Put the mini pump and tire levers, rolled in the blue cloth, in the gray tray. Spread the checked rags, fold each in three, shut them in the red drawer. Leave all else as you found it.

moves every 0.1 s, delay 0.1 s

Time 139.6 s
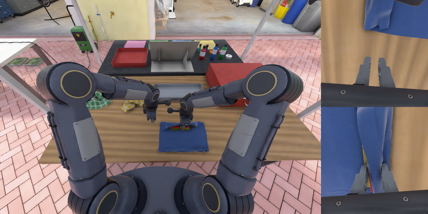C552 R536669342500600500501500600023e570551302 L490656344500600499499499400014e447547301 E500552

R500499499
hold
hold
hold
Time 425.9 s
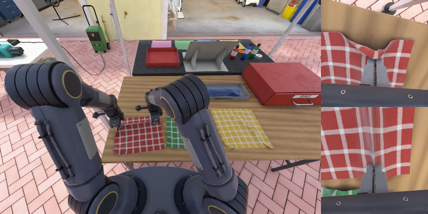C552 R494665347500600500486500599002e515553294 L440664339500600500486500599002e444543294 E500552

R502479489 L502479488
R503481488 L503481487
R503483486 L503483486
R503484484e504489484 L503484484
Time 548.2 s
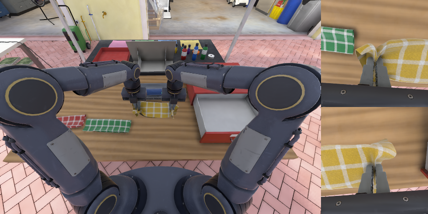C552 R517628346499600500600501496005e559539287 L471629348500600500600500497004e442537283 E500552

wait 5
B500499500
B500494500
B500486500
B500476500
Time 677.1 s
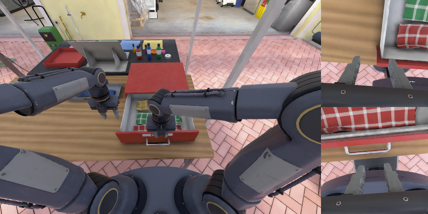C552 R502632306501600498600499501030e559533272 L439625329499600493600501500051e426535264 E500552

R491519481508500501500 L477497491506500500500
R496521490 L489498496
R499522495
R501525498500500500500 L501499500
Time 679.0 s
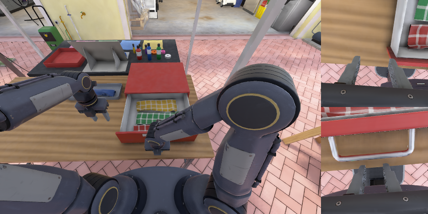C552 R498659301500600507600500501030e540537280 L431624326500600499600500500051e423535255 E500552

R501500509
R500500510
R501500512
R500499516
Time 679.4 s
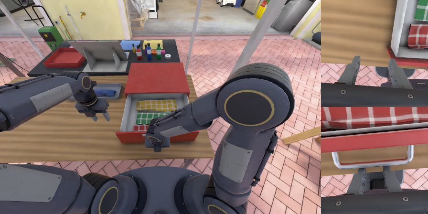C552 R498660304500600506600500502030e540537282 L431624326500600500600500500051e423535255 E500552

R500499518
R500499519
R500499519
R500499520
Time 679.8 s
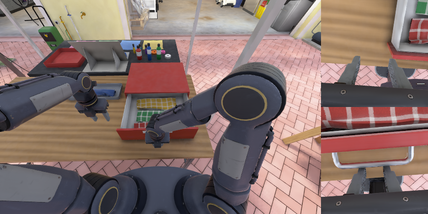C552 R498659309500600506600500502030e541539285 L431624326500600500600500500051e423535255 E500552

R500499521
R500499522
R500499522
R500499523
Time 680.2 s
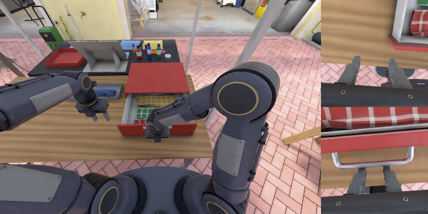C552 R498659316500600506600500502030e541540289 L431624326500600500600500500051e423535255 E500552

R500499524
R500499525
R500499525
R500499526
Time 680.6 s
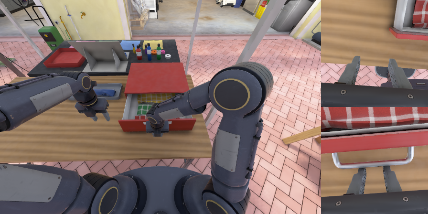C552 R498659323500600505600500502030e541542292 L431624326500600500600500500051e423535255 E500552

R500500527
R500500528
R500499528
R500499528
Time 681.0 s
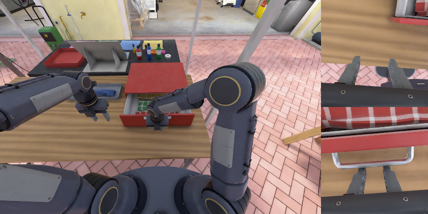C552 R498660332500600505600500502030e541545296 L431624326500600500600500500051e423535255 E500552

R500499530
R500499531
R500500532
R500500531
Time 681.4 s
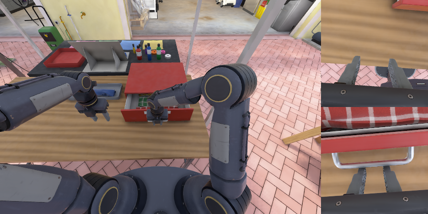C552 R498659342500600505600500502030e541548301 L431624326500600500600500500051e423535255 E500552

R500499532
R500499533
R500499534
R499499535
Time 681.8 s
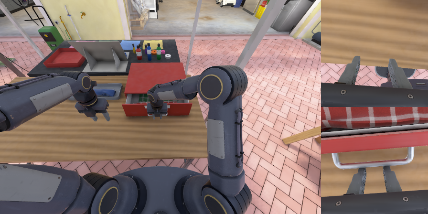C552 R498660353500600505600500502030e540552306 L431624326500600500600500500051e423535255 E500552

R500499534
R500499530
R500499522
R500499514
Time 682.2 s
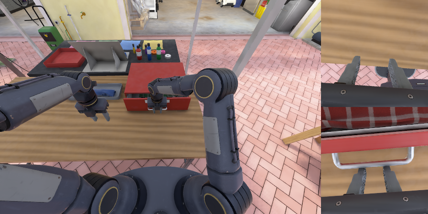C552 R497660364500600505600500502030e539557311 L431624326500600500600500500051e423535255 E500552

hold
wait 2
R500499505
R500499507
R500499508
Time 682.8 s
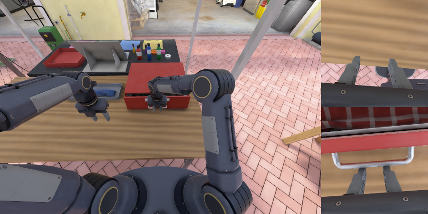C552 R497660366500600505600500502030e539559313 L431624326500600500600500500051e423535255 E500552

R500499508
R500499508
R500499508
R500499508
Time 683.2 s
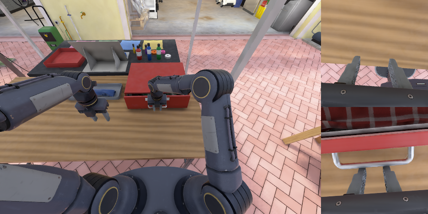C552 R497660368500600505600500502030e539559313 L431624326500600500600500500051e423535255 E500552

R500499508
R500499508
R500499508503501501500
R500499508
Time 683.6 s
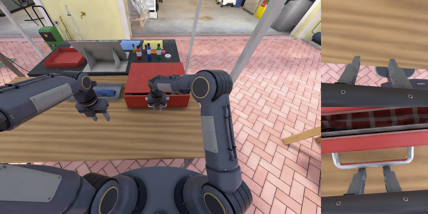C552 R497660369500600505600500502030e539560314 L431624326500600500600500500051e423535255 E500552

R500499508
R500499508
R500499508
R500499508
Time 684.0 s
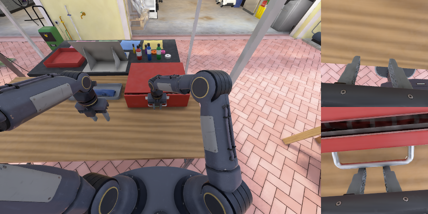C552 R497660371500600506600500502030e539561314 L431624326500600500600500500051e423535255 E500552

R500499508
R500499508502502500500
R500499508
R500499508
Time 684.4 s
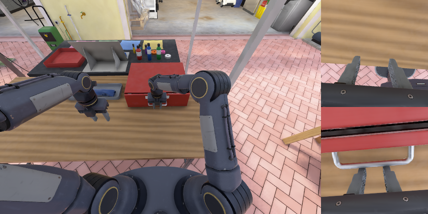C552 R497660372500600506600500501030e538561315 L431624326500600500600500500051e423535255 E500552

R500499508
R500499508
R500499508
R500499510
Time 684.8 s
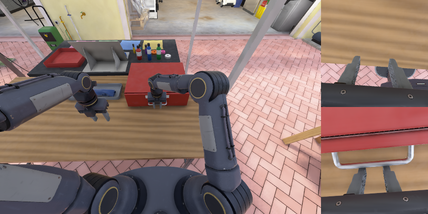C552 R497660373500600506600500501029e538562316 L431624326500600500600500500051e423535255 E500552

R500499511503501501500
R500499512
R500499514
R500500501500500500500
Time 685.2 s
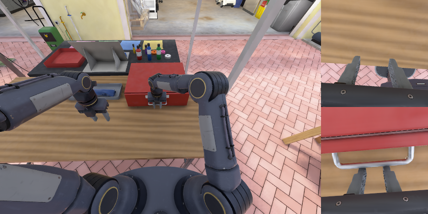C552 R497660374500600506600500502029e538563316 L431624326500600500600500500051e423535255 E500552

hold
hold
hold
R501499501
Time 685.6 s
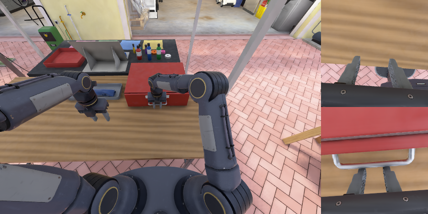C552 R497660373500600504600500503030e538563316 L431624326500600499600500500051e423535255 E500552

hold
R501499500501501500505 L501499499500500500505
R501497493
R502495483502501500515 L501499499500500500515
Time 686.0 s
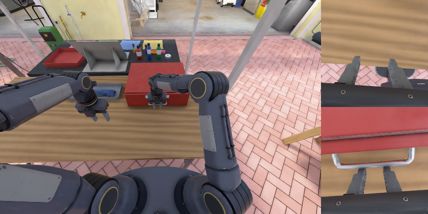C552 R497660373500600505600500502030e538563315 L431624326500600499600500500051e423535254 E500552

R503491472
R505488467502501501511 L501499498500500500506
R508485467
R513483471499501500509 L501499499500500500506
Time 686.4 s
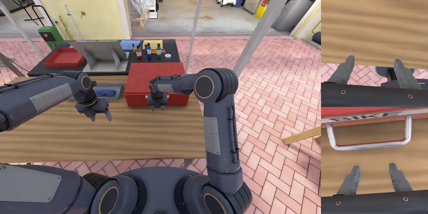C552 R498657364500600507600500501053e540555309 L431624326500600499600500500072e423535254 E500552

R520480475497500500500
R526478477497500500509 L500500500500500500506
R531477478497500500500
R533477480497500500508 L501499499501500501506
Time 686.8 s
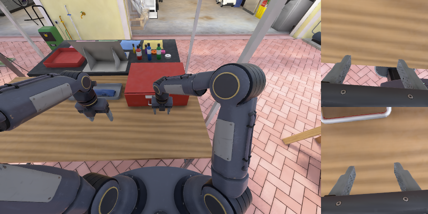C552 R505649353500600505600500500071e548547300 L431624326500600499600500500084e423535255 E500552

R535477481497501500500
R534478481498501499507 L501499499500500500505
R532480481
R531481482499500500507 L500500499500500500504
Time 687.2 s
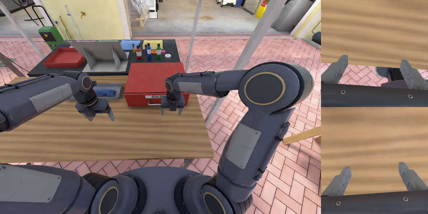C552 R519640345500600502600500500086e559541290 L431624326500600500600500500095e422535254 E500552

R531482483
R532482483499500500507 L501499499500500500505
R532483483
R533484483500500499506 L500499499500500500504
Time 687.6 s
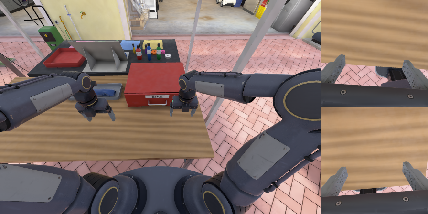C552 R532633338499600501600501500100e568537278 L431624326500600499600500500104e422535255 E500552

R534484484
R534485484500500500503
R528487488
R520491491
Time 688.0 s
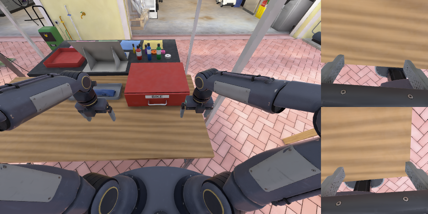C552 R543627332500600501600500500109e575535266 L431624326500600499600500500108e422535255 E500552

R510496495
hold
R501499499
hold
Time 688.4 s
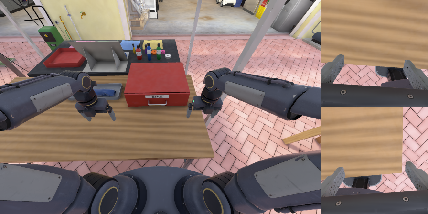C552 R551624329499600501600501500109e577535261 L431624326500600499600500500108e422535255 E500552

hold
hold
hold
hold
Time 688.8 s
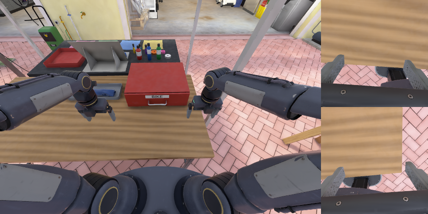C552 R551624329500600501600500500109e577535261 L431624326500600499600500500108e422535255 E500552

hold
hold
hold
hold
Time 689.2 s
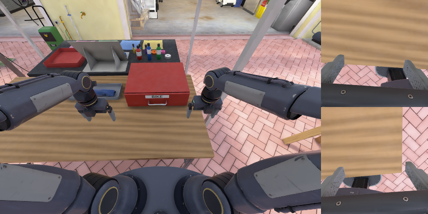C552 R551624329500600501600500500109e577535261 L431624326500600499600500500108e422535255 E500552

done
